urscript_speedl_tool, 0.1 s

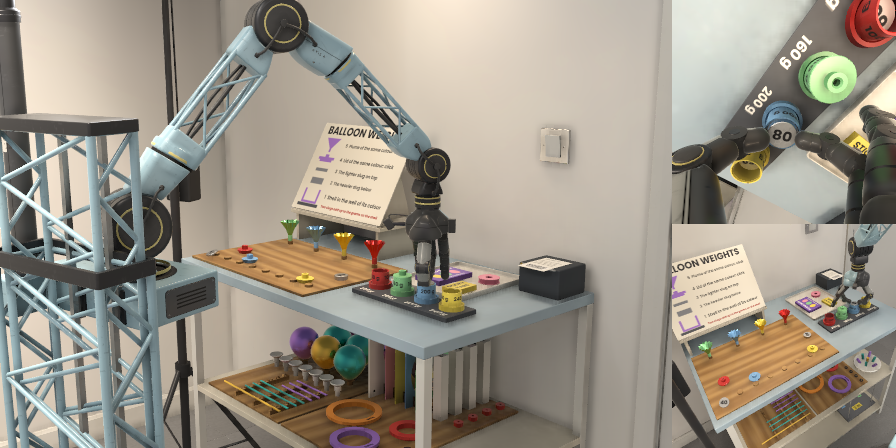R 208 523 1865, 1 100 0, 25 0 97, 27, tips 0 -28 159, 30 98 175, 0 22 161, -30 95 176. Camera 584, 0 20 98, 100 1 0

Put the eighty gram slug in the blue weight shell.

speedl(in_tool([0.000, 0.000, 0.000, 0.00, 0.00, 0.00]), a=5)
rq_move(212)
set_thumb([0.000, -0.030, 0.010])
set_index([0.000, 0.015, 0.002])
set_middle([0.000, 0.040, 0.020])
set_ring([0.000, 0.000, 0.000])
